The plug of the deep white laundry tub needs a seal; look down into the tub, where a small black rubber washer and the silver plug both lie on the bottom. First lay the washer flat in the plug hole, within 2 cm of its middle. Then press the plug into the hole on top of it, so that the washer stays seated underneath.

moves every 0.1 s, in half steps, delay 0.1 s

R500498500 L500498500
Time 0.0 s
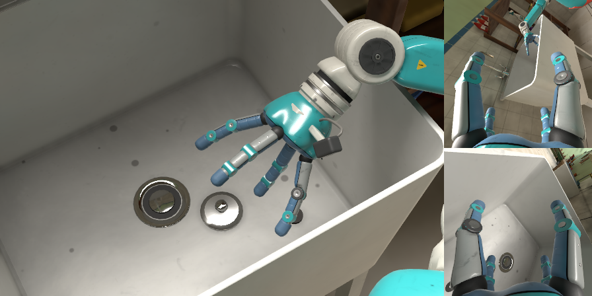C559 R502696348432550446435495576126t500427623i572500623m500572623r428500623e608684365 L440667255540507591586530460126t500573623i573500623m500427623r427500623e466708178

R500494500 L501492499
R501482499e494508492 L503482500e497480489
R501468499e491506486 L503468500e498462482
R501456499e491492489 L501456499e500450483
R503450500500500500500e491480494 L501448499e497446486
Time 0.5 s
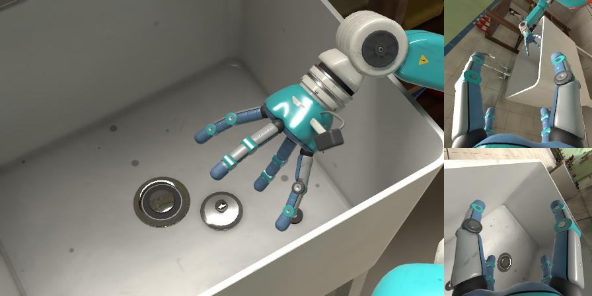C559 R502690348432550446435495576126t500427623i572500623m500572623r428500623e606683363 L440661255540507591586530460126t500573623i573500623m500427623r427500623e466701175

R500446500e491476497 L500446500e494446489
R500450500e491474497 L500450500e497450492
R500456500e494472497 L500456500e501452493
R501458499e496470496 L503458500e503454494
R501456499e496470496 L501456499e503454494
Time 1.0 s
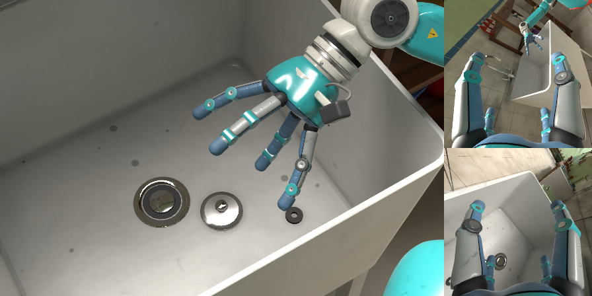C559 R502678349432549446435495576126t500427623i572500623m500572623r428500623e605677363 L440649255540507591586530459126t500573623i573500623m500427623r427500623e465689173

R501454499e494468497 L500454500e500454494
R500458500e496470496 L500460500e501456496
R500460500e496470496 L500460500e503456494
R501458501e496468496 L501458499e501456493
R501462501e496470496 L501462499e503458494
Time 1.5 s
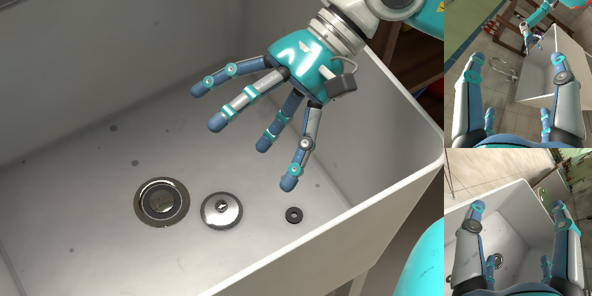C559 R502667348432549446435495576126t500427623i572500623m500572623r428500623e604669362 L440638255540507591586530460126t500573623i573500623m500427623r427500623e465677171

R500472500e496476490 L500474500e508464494
Re497490492 L500486500e506478494
hold
hold
hold
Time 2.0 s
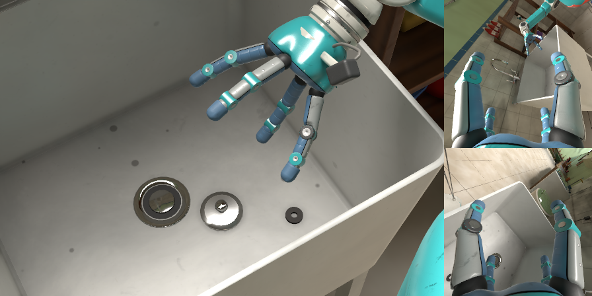C559 R501663349432550446435495576126t500427623i572500623m500572623r428500623e603664360 L440634255540507591586530459126t500573623i573500623m500427623r427500623e466669170

hold
hold
Ri503500499r497500499
Ri510500495r490500495
Ri512500494r488500494
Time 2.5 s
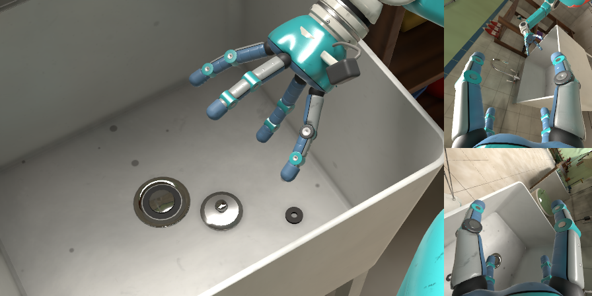C559 R501663349432550446435495576126t500427623i574500623m500572623r426500623e603664360 L440634255540507591586530460126t500573623i573500623m500427623r427500623e466669170

Ri518500489r482500489
Ri516500489r484500489
Ri510500492r490500492
Ri506500495r494500495
hold
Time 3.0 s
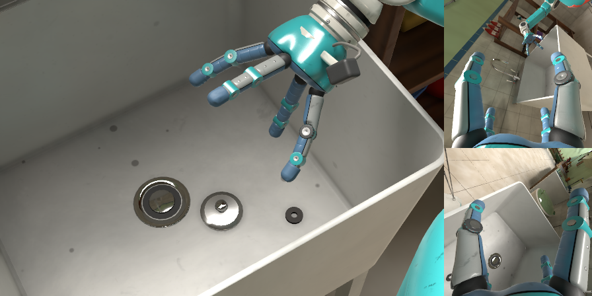C559 R502663348432550446435495576126t500427623i594500611m500572623r406500611e603664360 L440634255540507591586530460126t500573623i573500623m500427623r427500623e466669170

Rt500503500m500498500
R501498501500500494500t500511500m500489500
R501498501498502487500t500512500m500488500
R499498501497504480500t500511500m500489500
R499498501497506475500t500507499m500490499
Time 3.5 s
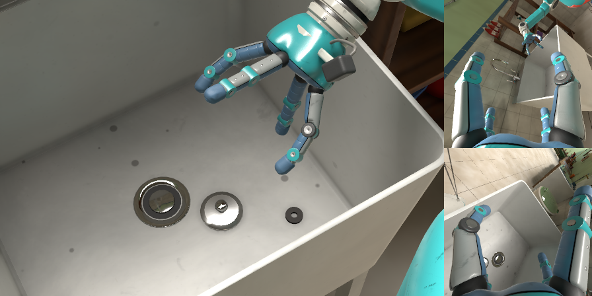C559 R502663349435554446436499577110t500438623i596500608m500562624r404500608e602662362 L440634255540507591586530460126t500573623i573500623m500427623r427500623e466669170

R497500503498508470500t500506500m500489500
R496500504500510469500t500505500m500489500
R496502504500510466500t500506500m500488500
R496502504501510467500t500507500m500489497
R496502504502512469500t500507500m500488493
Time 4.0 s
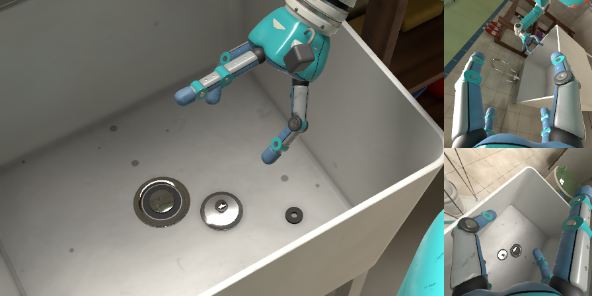C559 R501664350449570451445518582085t500448623i596500608m500546623r404500608e597652373 L440633255540507591586530460126t500573623i573500623m500427623r427500623e466669170

R494504503504514467500t500508500m500488490
R494506503507516467500t500508498m500488490
R493506504508516469500t500508496m500496495
R494508506508516472500t500509492m500496497
R494512506511518472500t500512490m500497499
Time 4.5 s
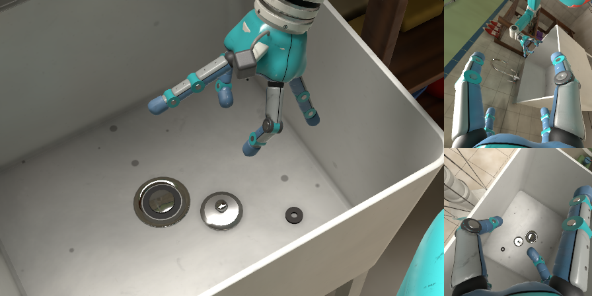C559 R499667352468587462467527590055t500462619i596500608m500530612r404500608e586637385 L440634255540507591586530460126t500573623i573500623m500427623r427500623e466669170

R494514503512520473500t500511494m500498499
R494516503515520476500t500509498i498500502m500488494r502500502
R496518504517520477500t500496502i499500500m500499500r501500500
R497522506517520477500t500498498
R497526506518522479500t500499497i501500499r499500499
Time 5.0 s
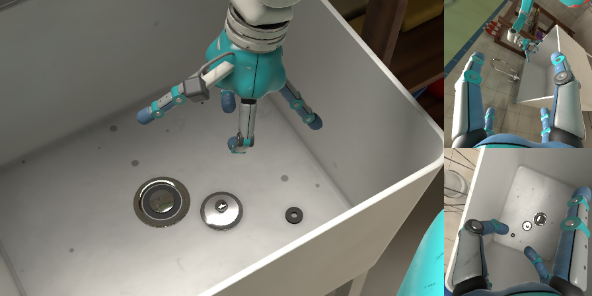C559 R498672353483596479489519597040t500470614i595500610m500524609r405500610e576627390 L440633255540507591586530460126t500573623i573500623m500427623r427500623e466669170

R497530506520522480500m500501500
R499538507521522481500t500507497i501500499m500489494r499500499
R500544508521524484500t500500501i503500497m500500499r497500497
R503552508521526487500t500500501m500503501
R506562511521526487500t500498501
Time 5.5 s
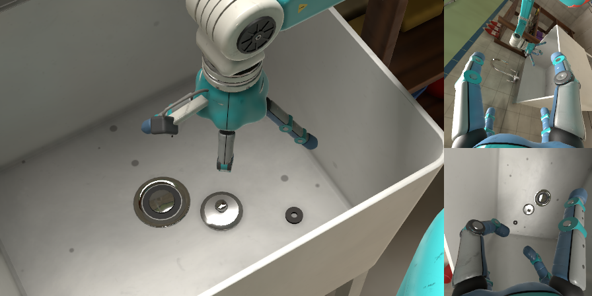C559 R498683356498600500513500599036t500473611i593500611m500522608r407500611e564630391 L440634255540507591586530460126t500573623i573500623m500427623r427500623e466669170

R510576513520526488500m500504502
R516590515517526491500
R520598517513526496500
R523598517507524501500 L503498500
R524598515501520504500
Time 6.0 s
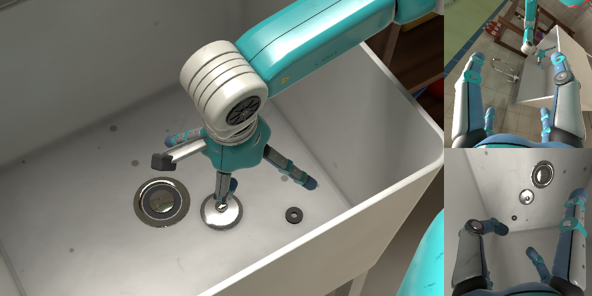C559 R501708361508599514537484592042t500472611i593500611m500528611r407500611e560644387 L440634255540507591586530460126t500573623i573500623m500427623r427500623e466669170

R527598515496516504500
R527596515492514509500
R527590515490514510500
R524576512489512509500e534528480
R520564511489508509500
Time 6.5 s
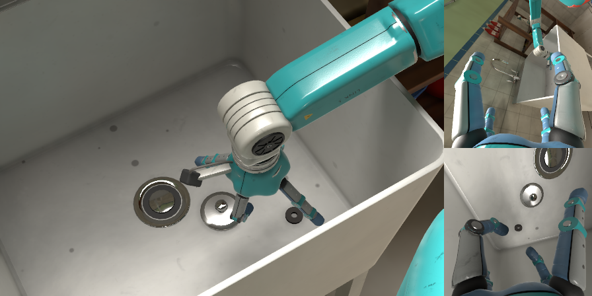C559 R508734365504600507551492586042t500472611i593500611m500528611r407500611e569653383 L440634255540507591586530459126t500573623i573500623m500427623r427500623e466669170

R517548508490504507500
R514532505493504504500
R507516501
R503504500
hold
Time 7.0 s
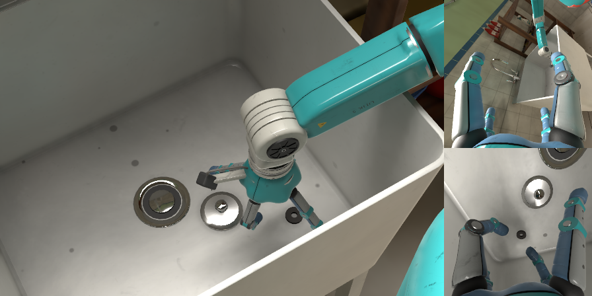C559 R511744366500600500555500584042t500472611i593500611m500528611r407500611e574657379 L440634255540507591586530459126t500573623i573500623m500427623r427500623e466669170

hold
hold
hold
R500496500
hold
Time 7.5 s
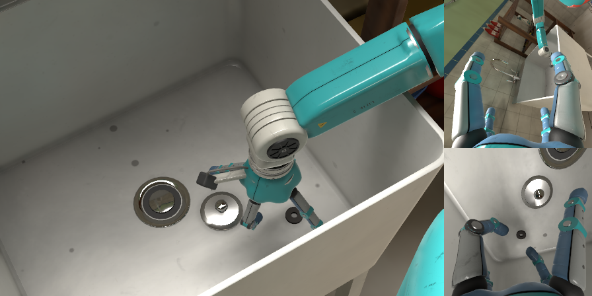C559 R511744366500600500554500584042t500472611i593500611m500528611r407500611e574657379 L440634255540507591586530460126t500573623i573500623m500427623r427500623e466669170

R500496500
hold
hold
hold
Re490486510
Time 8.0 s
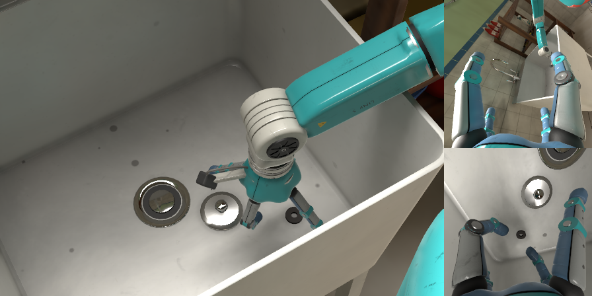C559 R511744366500600500554500584042t500472611i593500611m500528611r407500611e574657379 L440634255540507591586530460126t500573623i573500623m500427623r427500623e466669170

Re478468523
Re468460527
Re465460525
R500496497499500501500e465462522
Re465462519
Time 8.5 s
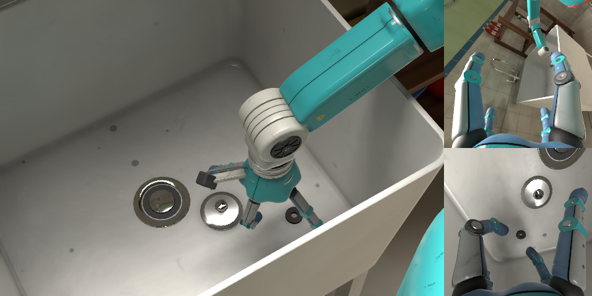C559 R511744366500600500555500584042t500472611i593500611m500528611r407500611e567649385 L440634255540507591586530460126t500573623i573500623m500427623r427500623e466669170

Re463466515
Re463468512
R501498501e465472510
Re463472509
Re463474506
